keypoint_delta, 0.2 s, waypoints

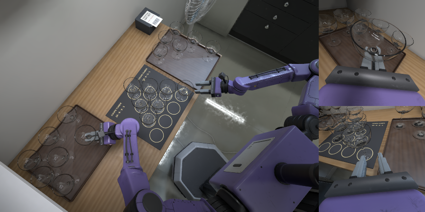R 259 845 392, -88 45 14, 15 0 99, 36. L -268 803 113, -90 42 -11, -12 -1 99, 10. Base. Camera 910, 6 95 32, 100 -6 0

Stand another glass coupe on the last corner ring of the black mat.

R523487527503509533519509529 L561470508501501484500501503 B500500500
